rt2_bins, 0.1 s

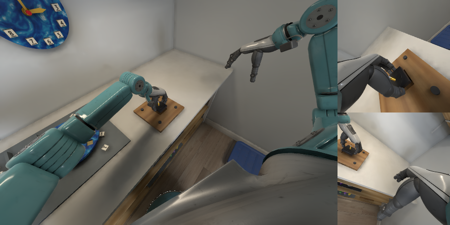R 400 -481 233, 0 0 -100, 100 7 0, 96, tips 15 -12 123, 21 106 124, 4 106 125. L 542 -175 48, 0 0 -100, -40 92 0, 53, tips 15 -12 125, 21 -81 126, 4 -80 125. Base. Head -27 51. Camera 163 -35 488, 56 -29 -78, -46 -89 0

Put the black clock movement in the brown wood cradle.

0 128 128 128 128 128 128 0 128 128 128 128 128 128 128 128 128 128 128 126 130 127 126 123 128 128 128 128 128 128 128 128 128 128 128 128 128 128
